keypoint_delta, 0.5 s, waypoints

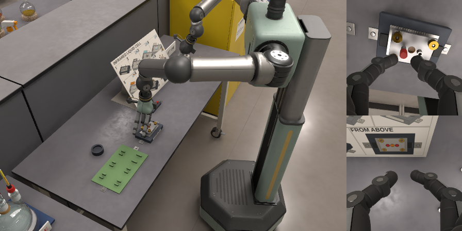R 33 1003 1585, -41 89 19, 42 0 91, 17, tips 0 -18 145, 23 103 129, 0 16 146, -23 102 130. L -124 1058 1113, -1 100 1, 33 0 94, 16, tips 0 18 145, 23 -99 132, 0 -16 147, -23 -98 133. Base. Camera 1146, 0 67 74, 100 0 0

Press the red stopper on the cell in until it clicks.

R500500501497500496501500504t500500500i500500500m500500500r500499500 L501502499493501485504501516t500491500i500496497m500511500r500496497 B500501500
